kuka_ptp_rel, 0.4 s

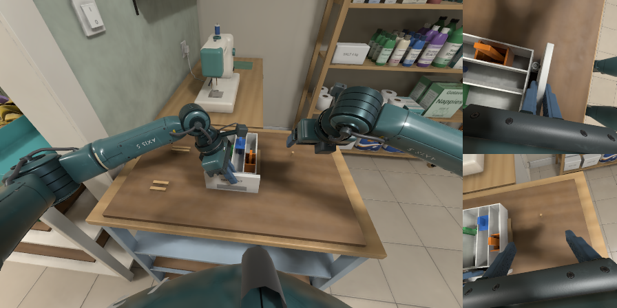R joints 74 43 -72 116 -130 87 64, 520 -151 952, 58 2 -81, 6 -100 1, 90. L joints 62 32 -67 98 -100 78 -31, 460 45 856, 0 -43 -90, -100 0 0, 11. Torso joints 346. Base. Head 7 43. Camera 109 10 1279, 72 8 -68, 11 -99 0

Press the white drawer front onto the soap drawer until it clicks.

R: PTP_REL {A1 0.09, A2 0.16, A3 0.09, A4 0.54, A5 0.00, A6 0.26, A7 0.27}
L: PTP_REL {A1 1.34, A2 0.28, A3 0.73, A4 1.35, A5 0.92, A6 1.44, A7 1.27}
L: GRIP(0.0)
